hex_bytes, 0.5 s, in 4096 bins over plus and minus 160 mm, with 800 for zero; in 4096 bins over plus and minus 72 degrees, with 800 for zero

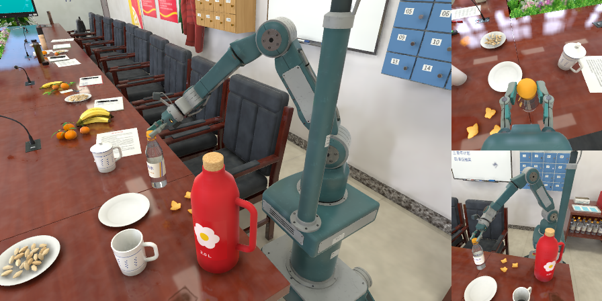R -277 460 914, -79 53 -30, -36 0 93, 32. Base. Camera 694, -1 51 86, 100 2 0

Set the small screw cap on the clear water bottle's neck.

7EC80182B802735800AFA800800800
